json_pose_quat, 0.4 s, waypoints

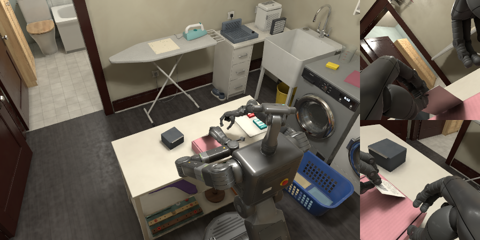R 483 -120 953, -14 41 -90, 89 44 6, 30, tips 15 25 125, 24 69 126, 6 69 125, -10 40 66, -22 39 60. L 463 -9 957, 70 8 -71, -70 -7 -71, 0, tips 15 -41 123, 23 -52 125, 6 -54 124, -10 -42 56, -22 -42 51. Base. Camera -550 685 2209, 67 -31 -68, -44 -90 -2
{"right": {"position": [0.483, -0.120, 0.953], "rotation": [0.170, -0.508, -0.833, -0.141], "gripper": 0.030, "thumb": [0.015, 0.025, 0.125], "index": [0.024, 0.069, 0.126], "middle": [0.006, 0.069, 0.125], "ring": [-0.010, 0.040, 0.066], "little": [-0.022, 0.039, 0.060]}, "left": {"position": [0.463, -0.009, 0.957], "rotation": [0.286, -0.686, 0.619, -0.253], "gripper": 0.000, "thumb": [0.015, -0.041, 0.123], "index": [0.023, -0.052, 0.125], "middle": [0.006, -0.054, 0.124], "ring": [-0.010, -0.042, 0.056], "little": [-0.022, -0.042, 0.051]}, "base": [0.000, 0.000, 0.000]}

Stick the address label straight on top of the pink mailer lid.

{"right": {"position": [0.485, -0.067, 0.933], "rotation": [0.183, -0.485, -0.843, -0.144], "middle": [0.006, 0.069, 0.126], "little": [-0.021, 0.039, 0.059]}, "left": {"position": [0.433, -0.011, 0.917], "thumb": [0.016, -0.048, 0.121], "index": [0.022, -0.047, 0.123], "middle": [0.006, -0.051, 0.123], "ring": [-0.011, -0.042, 0.056], "little": [-0.021, -0.041, 0.051]}}
